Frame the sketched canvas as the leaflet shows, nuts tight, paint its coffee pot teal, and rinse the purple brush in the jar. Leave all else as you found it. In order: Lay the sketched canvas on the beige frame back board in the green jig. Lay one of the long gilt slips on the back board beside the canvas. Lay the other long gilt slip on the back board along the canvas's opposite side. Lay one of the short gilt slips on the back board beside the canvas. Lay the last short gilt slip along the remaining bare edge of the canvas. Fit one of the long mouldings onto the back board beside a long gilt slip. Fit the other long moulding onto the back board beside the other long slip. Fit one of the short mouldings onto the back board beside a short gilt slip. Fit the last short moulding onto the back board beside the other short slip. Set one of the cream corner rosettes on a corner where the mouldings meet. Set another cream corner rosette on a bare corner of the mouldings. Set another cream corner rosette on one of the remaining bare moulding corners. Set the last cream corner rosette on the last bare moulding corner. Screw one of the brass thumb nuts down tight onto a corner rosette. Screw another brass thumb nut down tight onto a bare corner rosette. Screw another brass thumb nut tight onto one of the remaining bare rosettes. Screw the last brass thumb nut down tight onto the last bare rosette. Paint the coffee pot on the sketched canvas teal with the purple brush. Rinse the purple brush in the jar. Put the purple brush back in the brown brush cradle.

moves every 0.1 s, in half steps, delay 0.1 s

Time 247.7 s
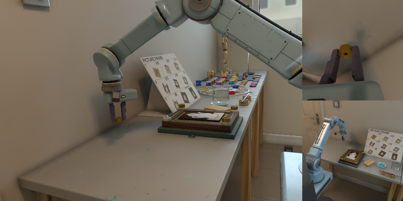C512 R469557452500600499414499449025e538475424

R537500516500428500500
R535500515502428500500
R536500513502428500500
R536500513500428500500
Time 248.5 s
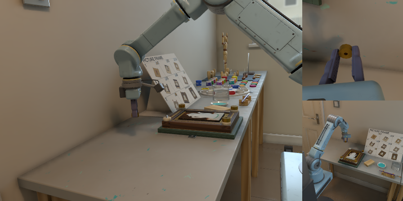C512 R485557458500600499506499400025e552467434

R535498515500428500500
R536500513502426500500e538492528
R536500513500428502500e538492528
R535500515500428500500e535492523
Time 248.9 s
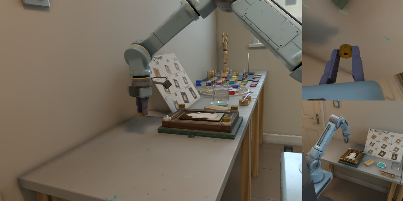C512 R493557461501600500558500419025e559465439

R537500516500426500500
R538500514500426500500
R538498514500428500500
R536498513500428500500
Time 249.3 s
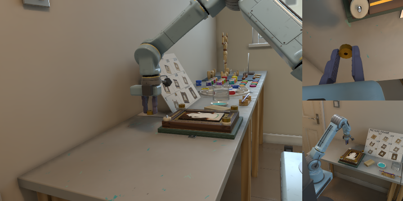C512 R501557464501600500592499462025e567464444

R535500515500428500500
R535502515500426500500
R537500516500426500500
R538500514500426500500
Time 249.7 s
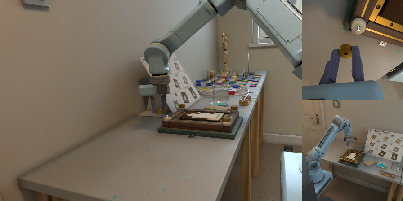C512 R509557467501600500599499516025e575463448

R536500513500426500500
R535500515500428500500
R530504514500438500500
R523508508500454500500
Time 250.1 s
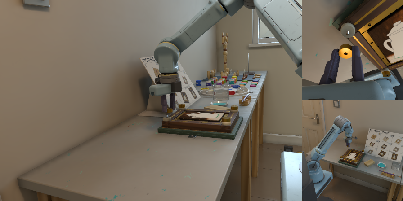C512 R517557470500600501577499564025e583462452

R513508505500472500500
hold
hold
hold
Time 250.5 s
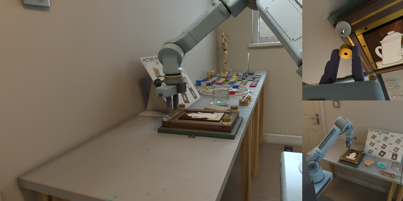C512 R519558471500600501564499577025e586463454

hold
R495500505
R487500509
R479502517
R474502522
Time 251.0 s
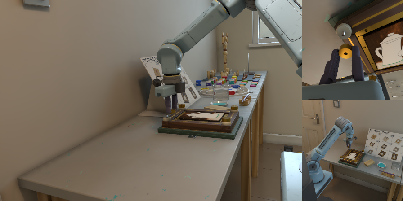C512 R518558472500600501565499576025e585464454

R479508517
R490514508
R497514503
R500510502
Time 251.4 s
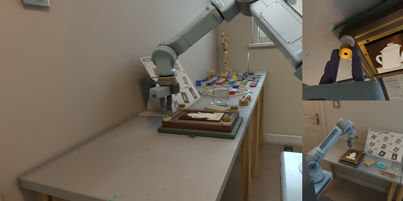C512 R514560475500600501565499576025e581467457

R500506500
R500506500498500500500
hold
hold
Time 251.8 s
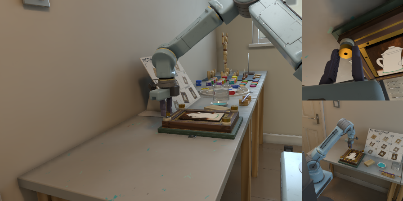C512 R514562476500600500564500576025e581468458

hold
R500504500
R500506500
R500506500
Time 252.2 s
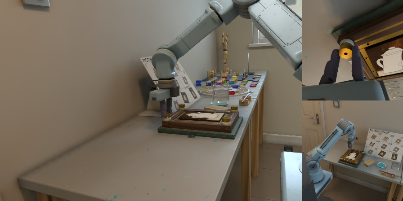C512 R514562476500600500564500576025e581469458

R500504498500506500500
R503504497500530500500
R503504495500560500500e496492491
R504504491500586500500
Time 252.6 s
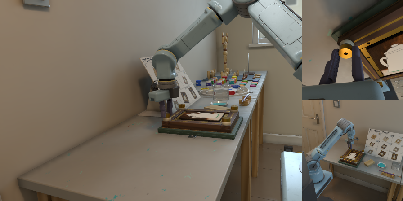C512 R514563475500600500576500565025e580468457

R505504489500600500500
R503504488500606500500
R501504488498608500500
R497504487498610500500
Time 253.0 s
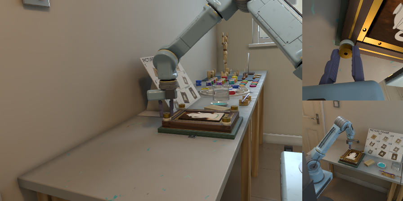C512 R515563473500600500600500496025e578465452

R495506488500610500500
R494506490500610500500
R492506492498610500500
R489506493498612500500
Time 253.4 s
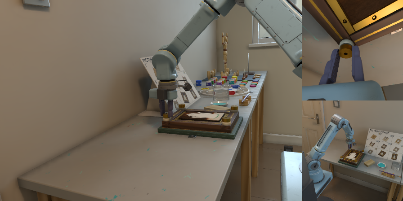C512 R514563471500600500566500425025e573461445

R489506495498614500500
R488506497498616500500
R488506499498616500500e472504479
R489506503498620500500
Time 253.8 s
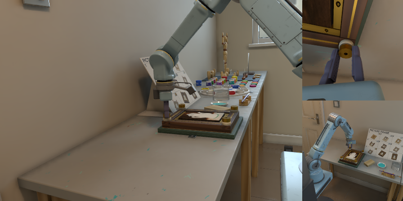C512 R511563470499600500487500401025e567460439

R488508505498620500500
R490508508498622500500
R494508509498622501500
R496508509498618501500
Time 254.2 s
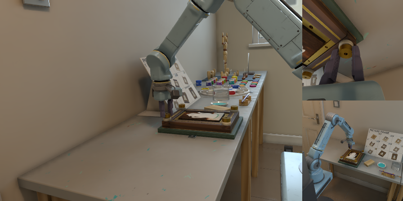C512 R509563472500600501415500448025e561461433

R499508512498620501500
R501508511498622501500
R503508511498622501500
R506510510498618501500
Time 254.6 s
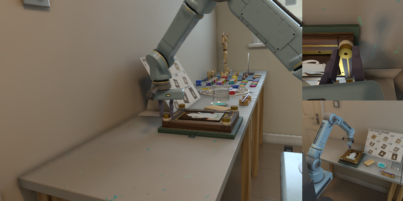C512 R509563474500600501406500534025e554462427

R508510508498620500500
R511510507498620500500
R512510503498618500500e477510478
R512510501500620500500
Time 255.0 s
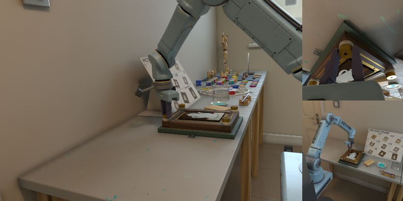C512 R511563476500600500467500595025e549464422

R513510497500620500500
R512510495500618500500
R510510492498618500500
R508512492498614500500
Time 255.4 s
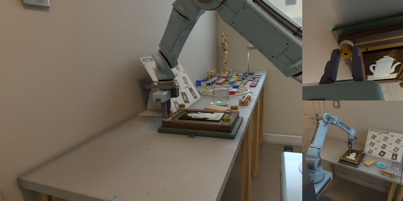C512 R514563476500600500553500585025e543466415

R506512491498600500500
R504510493500574498510
R501510496500538498507
hold
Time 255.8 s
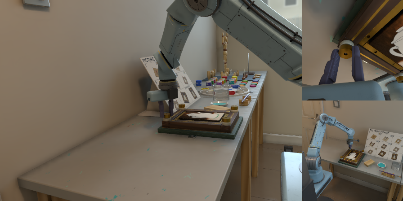C512 R515563474500600500593500536028e537470408

hold
R498504500500490500500
R499502504500464500500
R498502508500432500500
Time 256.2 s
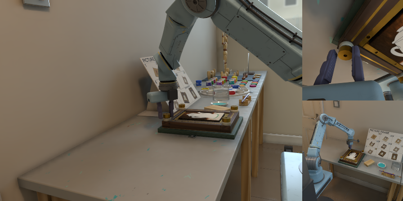C512 R515564474500600500592500540032e536470408

R493502511500404500500
R489502510500388500500e534480544
R485502509500384502500
R484500504500382502500
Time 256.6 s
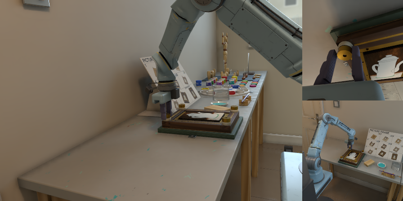C512 R513564476501600500541500591032e542467415

R485498500500384500500
R486498499502384500500
R487498495502384500500
R488498491500384500500
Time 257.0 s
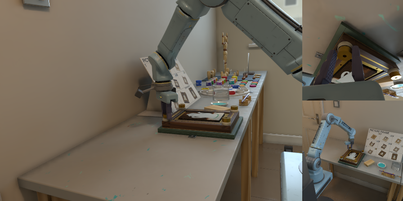C512 R510564476500600501455499589032e548464422

R490500489500382500500
R493500488500384500500
R496498484500382500500
R500498485500384500500
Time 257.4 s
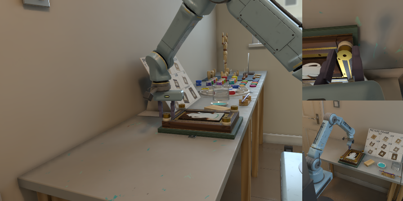C512 R508564474500600500402500521032e554463428

R503500486500382500500
R505500487500382500500
R507500487500384500500
R511500488502384500500
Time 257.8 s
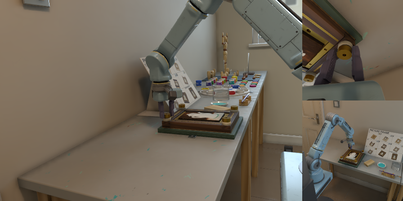C512 R509564471500600500423500437032e559461433

R514498493501384502500
R515498498500382502500e537498534
R516500500500386500500e534502536
R514500501500388500500
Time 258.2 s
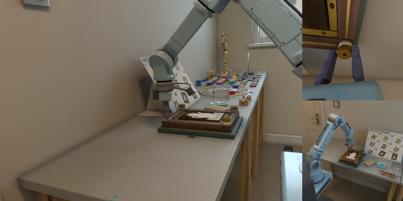C512 R512563470500600499501499400032e566460439

R514498503500390500500
R513500507502386500500
R510500511502390500500
R507500512500394500500
